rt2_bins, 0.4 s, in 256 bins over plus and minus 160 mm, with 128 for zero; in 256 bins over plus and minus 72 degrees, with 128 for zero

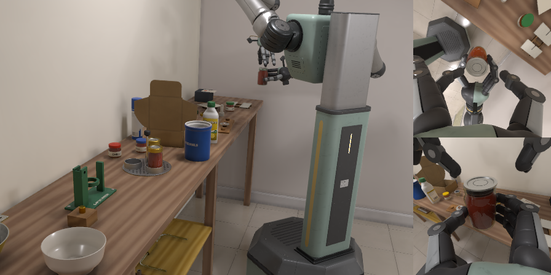R 453 -6 223, 30 93 -20, 95 -31 0, 47, tips 0 -33 145, 23 31 147, 0 31 147, -23 31 146. L 468 -3 299, -1 0 -100, 95 -30 -1, 66, tips 0 42 141, 23 -101 130, 0 -41 143, -23 -102 129. Base. Camera -1391 1380 590, 83 -48 -29, -49 -87 4

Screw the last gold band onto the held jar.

0 128 128 128 128 128 128 190 128 128 128 128 128 128 128 128 128 128 128 128 128 128 149 128 128 128 123 128 128 128 128 128 128 128 128 128 128 128 128 128 128 128
